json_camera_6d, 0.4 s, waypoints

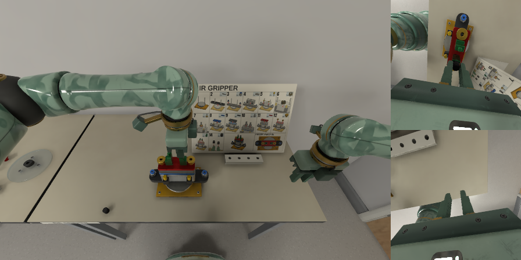R 321 148 474, 0 67 74, 100 -1 0, 23. L -43 60 449, -1 66 75, 0 -75 66, 16. Base. Head 0 48. Camera 593, 0 -67 -74
{"right": {"position": [0.321, 0.148, 0.474], "rotation": [-0.008, -0.744, 0.668, 1.000, -0.006, 0.005], "gripper": 0.023}, "left": {"position": [-0.043, 0.060, 0.449], "rotation": [-1.000, -0.008, -0.010, -0.001, -0.749, 0.663], "gripper": 0.016}, "base": [0.000, 0.000, 0.000], "head": [-0.001, 0.837]}

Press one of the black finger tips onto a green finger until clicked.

{"right": {"position": [0.321, 0.148, 0.474], "rotation": [-0.008, -0.744, 0.668, 1.000, -0.006, 0.005], "gripper": 0.023}, "left": {"position": [-0.043, 0.063, 0.451], "rotation": [-1.000, -0.008, -0.010, 0.000, -0.748, 0.663], "gripper": 0.000}, "base": [0.000, 0.000, 0.000], "head": [-0.001, 0.837]}
